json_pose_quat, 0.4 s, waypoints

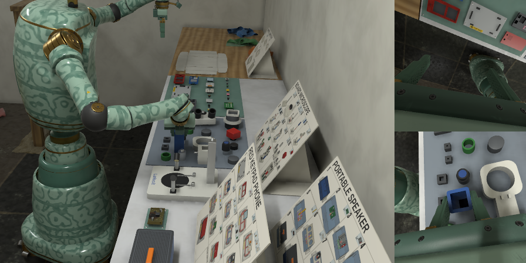R 484 -250 79, 3 62 -79, 100 -5 0, 37. L 437 457 294, 0 0 -100, 0 -100 0, 110. Base. Camera 387 -1740 826, 10 89 -44, 99 -10 3
{"right": {"position": [0.484, -0.250, 0.079], "rotation": [0.225, -0.685, -0.652, -0.237], "gripper": 0.037}, "left": {"position": [0.437, 0.457, 0.294], "rotation": [0.000, -1.000, 0.000, 0.001], "gripper": 0.110}, "base": [0.000, 0.000, 0.000]}

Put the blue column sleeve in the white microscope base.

{"right": {"position": [0.489, -0.265, 0.116], "rotation": [0.214, -0.712, -0.628, -0.231], "gripper": 0.000}}
